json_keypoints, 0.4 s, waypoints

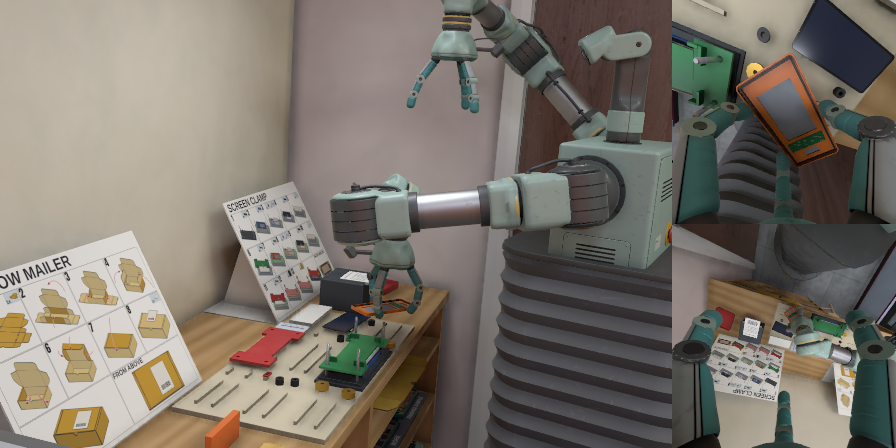R 381 1 512, 0 0 -100, 0 100 0, 142, tips 0 -82 147, 71 41 147, -71 41 147. L 433 116 83, 1 0 -100, 90 -44 0, 81, tips 0 52 147, 40 -24 147, -40 -25 146. Base. Camera -282 1517 577, 51 -84 -20, -85 -53 6
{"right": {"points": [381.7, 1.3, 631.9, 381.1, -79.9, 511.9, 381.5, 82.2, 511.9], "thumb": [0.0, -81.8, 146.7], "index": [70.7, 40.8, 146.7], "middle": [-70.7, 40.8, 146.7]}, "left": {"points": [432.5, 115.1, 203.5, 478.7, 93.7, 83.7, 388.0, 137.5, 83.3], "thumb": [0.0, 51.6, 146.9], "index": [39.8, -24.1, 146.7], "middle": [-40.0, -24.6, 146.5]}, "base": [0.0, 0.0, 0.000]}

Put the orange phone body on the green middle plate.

{"right": {"points": [382.1, 1.6, 631.8, 381.3, -79.6, 511.9, 381.7, 82.5, 511.7]}, "left": {"points": [428.1, 172.2, 220.7, 442.3, 132.8, 100.3, 413.3, 213.5, 101.1], "thumb": [0.0, 44.9, 146.6], "index": [38.5, -19.6, 146.5], "middle": [-39.0, -18.6, 145.5]}, "base": [0.1, 0.1, 0.000]}
